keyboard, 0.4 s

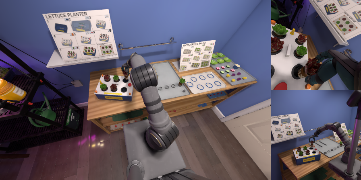R -81 554 578, 0 100 0, -70 0 71, 51, tips 13 8 105, 20 71 105, 5 71 106. Base. Head -13 55. Camera 1516, 0 82 58, 100 0 0

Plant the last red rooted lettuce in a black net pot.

> a6 f17 q1 x15
